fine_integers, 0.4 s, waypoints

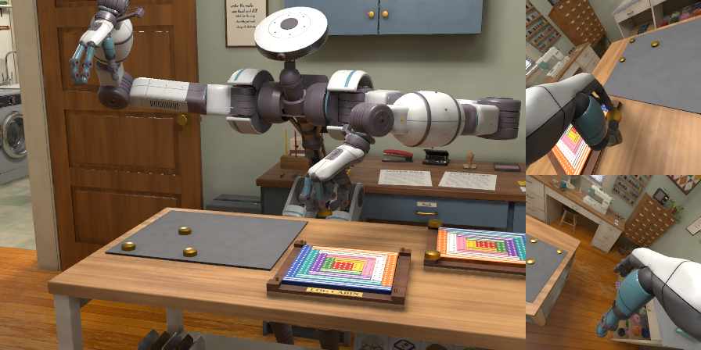R 632 -406 1258, 0 0 -100, 100 0 0, 119, tips 21 -14 152, 30 130 154, 6 130 155. L 694 345 951, 0 0 -100, -84 55 0, 14, tips 24 -34 134, 26 -80 136, 9 -56 79. Base. Camera 2043 883 1383, -86 -45 -23, -46 89 -1
63193,-40624,125804,-22173,-22207,-53,11900,2133,-1357,15191,2994,12958,15361,577,13026,15452,69388,34476,95083,-14918,27632,-56,1392,2395,-3360,13380,2578,-8012,13613,871,-5572,7866,0,0,0

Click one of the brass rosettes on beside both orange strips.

63177,-40619,125816,-22177,-22209,-39,11900,2125,-1353,15192,2996,12954,15362,572,13022,15453,70339,44609,94601,-14931,27615,-1,0,2408,-3861,13170,2678,-7410,13315,869,-5550,7939,-2,-1,0
